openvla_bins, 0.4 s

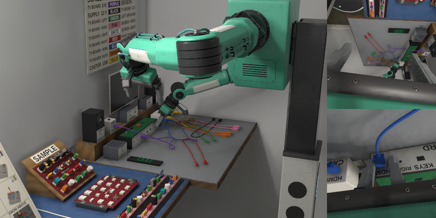R -24 73 2401, -47 77 43, -37 27 -89, 26. L -63 -42 1577, 15 69 71, -88 -23 41, 110. Base. Camera 803, 1 -96 -29

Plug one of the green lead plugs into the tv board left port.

147 91 109 128 127 128 59 129 128 127 128 128 128 255 128 128 128
